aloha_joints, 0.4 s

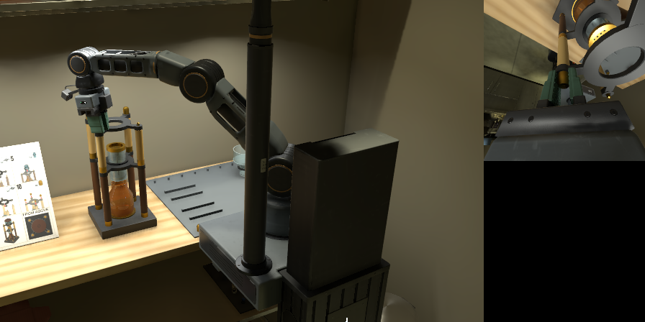R joints -42 40 53 0 95 0, 460 362 355, -11 -9 -99, 67 -74 -1, 17. Torso joints 588. Base. Camera -929 735 880, 78 -47 -41, -51 -86 2
[-0.732, 0.693, 0.922, 0.007, 1.663, -0.001, 0.18, 0.588, 0.000, 0.000, 0.000]

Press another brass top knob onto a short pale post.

[-0.732, 0.694, 0.923, 0.005, 1.663, -0.001, 0.36, 0.588, 0.000, 0.000, 0.000]
